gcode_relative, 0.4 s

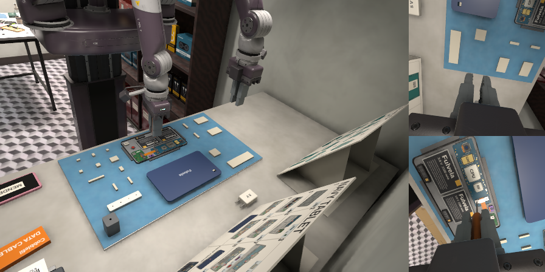R 388 -14 93, 0 0 -100, 99 -15 0, 16. L 514 200 217, 0 0 -100, -100 1 0, 14. Base. Camera 932 -361 578, -55 58 -60, 64 75 14

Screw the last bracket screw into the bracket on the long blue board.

T1 G91 G1 X0.6 Y-1.2 Z0.0 A-0.4 B-0.2 C-51.4 S9.0
